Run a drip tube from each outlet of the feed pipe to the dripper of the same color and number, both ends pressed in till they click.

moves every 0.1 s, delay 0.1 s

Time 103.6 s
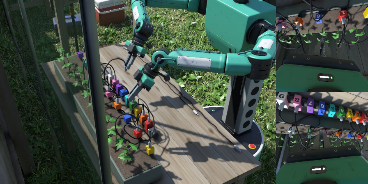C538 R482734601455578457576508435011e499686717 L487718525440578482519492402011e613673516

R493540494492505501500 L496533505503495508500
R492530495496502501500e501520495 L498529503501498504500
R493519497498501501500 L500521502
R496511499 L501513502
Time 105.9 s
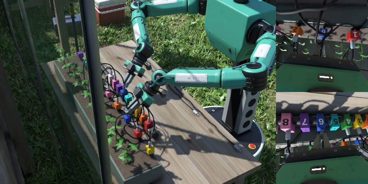C538 R478759599450571450570500429011e499703717 L485740527432571481527501404011e612684515

R501510500501500499500 L501509501500500498500
R500515501503500497500 L500515501501500497500
R500522501504500496500e501505491 L500522500502500495500
R500525501504500496500e501506491 L500525501502500495500
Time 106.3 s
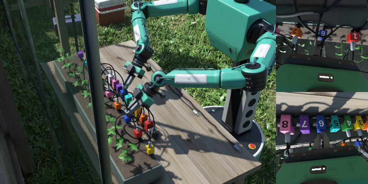C538 R478761598450571451570500429011e500705716 L484742527433571481527501404011e611686515

R500527501e501508492 L500527501
R500528500504500495500e501508493 L500529500502500494500
R500526500 L500529500
R501522501504500496500 L500521501502500495500
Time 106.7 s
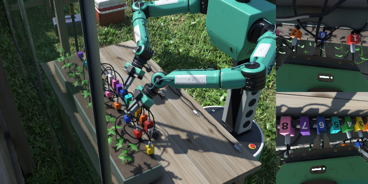C538 R478762598450571451570500429011e500705715 L484743527433571481528501404011e609687516

R501514501503500498500 L501513501501500497500
R501507501502499499500 L501506501500500498500
R501500501501499499500 L501499501500500499500
R502497502500500500500 L502496501500500500500
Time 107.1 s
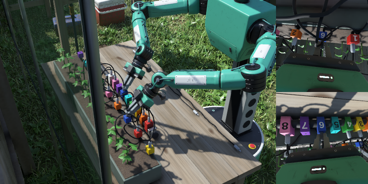C538 R478762598450571450570500429011e500705716 L485743527432571481528501404011e610687515

hold
hold
R502497502500500500510 L502496501499500500510
R502497502500500500508 L501496501499500500508
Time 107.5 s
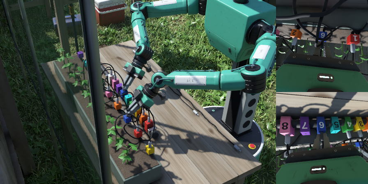C538 R478762598450571450570500429015e500705716 L485743527432571481528501404011e611686515

hold
L501500501
R501499501 L502500501
R507494507 L510497504
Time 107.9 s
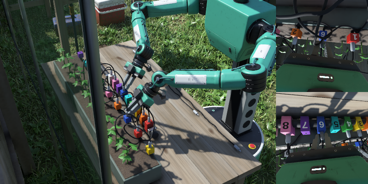C538 R478761599450571450570500429019e500705717 L485742527433571481528500404019e611686515

R513488515501499500500e499492511 L520494507500501500500e513495494
R517479521505497500500e498481514 L528491510498504496500e515488494
R517472525510494499500e499473513 L531490512496507490500
R515471527513492498500e499468514 L531489514495508487500
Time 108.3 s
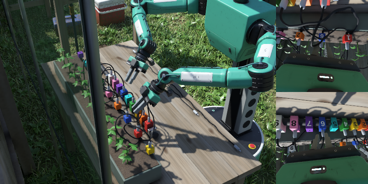C538 R484754605452573452573504431019e499701721 L494740530435574482524497403019e617683513

R511473530515491497500 L531491515495509486500
R508478533516491497500 L533493518495510485500
R505480535516491498500 L534492520494510485500
R504487537516491498500 L535496521494510485500e502486502
